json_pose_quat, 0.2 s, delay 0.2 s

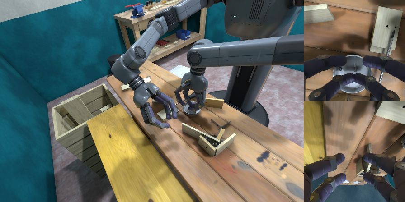R 742 106 849, -19 63 -76, -96 -28 0, 35, tips 22 -27 176, 22 27 176, -22 27 176, -22 -27 176. L 583 71 791, 23 0 -97, 13 -99 3, 25, tips 22 22 155, 22 -22 156, -22 -7 171, -22 7 171. Camera 931 412 1304, -31 -66 -68, -82 55 -17
{"right": {"position": [0.742, 0.106, 0.849], "rotation": [0.209, -0.751, 0.561, 0.280], "gripper": 0.035, "thumb": [0.022, -0.027, 0.176], "index": [0.022, 0.027, 0.176], "middle": [-0.022, 0.027, 0.176], "ring": [-0.022, -0.027, 0.176]}, "left": {"position": [0.583, 0.071, 0.791], "rotation": [0.008, 0.991, 0.067, 0.118], "gripper": 0.025, "thumb": [0.022, 0.022, 0.155], "index": [0.022, -0.022, 0.156], "middle": [-0.022, -0.007, 0.171], "ring": [-0.022, 0.007, 0.171]}}

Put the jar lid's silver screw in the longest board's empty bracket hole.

{"left": {"position": [0.585, 0.070, 0.780], "rotation": [0.014, 0.981, 0.150, 0.120], "middle": [-0.022, 0.003, 0.167], "ring": [-0.022, -0.003, 0.167]}}
